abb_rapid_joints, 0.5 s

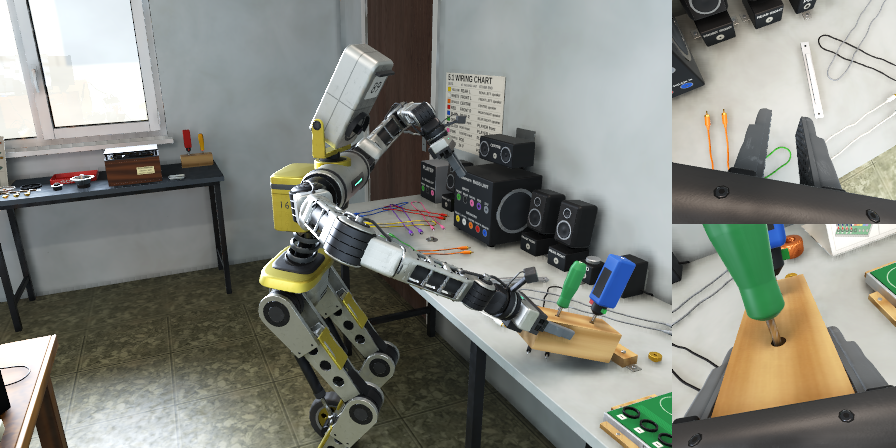R joints 95 58 -122 86 13 -2 -97, 632 -287 107, 81 38 -46, 43 -90 0, 70. L joints 143 64 -107 135 -85 84 70, 377 218 313, 57 0 -82, 0 -100 0, 23. Torso joints 332. Base. Camera 502 -1377 698, -30 90 -33, 95 30 -4
T_ROB_R: MoveAbsJ [95.4,57.5,-121.7,86.4,12.9,-1.5,-97.1], vmax, fine, tool0;
T_ROB_R: g_MoveTo 70.0;
T_ROB_L: MoveAbsJ [143.2,63.8,-107.4,135.1,-85.0,83.5,69.8], vmax, fine, tool0;
T_ROB_L: g_MoveTo 23.2;
Set_torso [332.1];
Set_base [0.0,0.0,0.0];

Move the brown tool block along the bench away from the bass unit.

T_ROB_R: MoveAbsJ [81.0,56.8,-109.8,71.4,10.5,8.5,-100.3], vmax, fine, tool0;
T_ROB_R: g_MoveTo 59.9;
T_ROB_L: MoveAbsJ [143.0,63.6,-107.5,134.9,-85.1,83.4,69.8], vmax, fine, tool0;
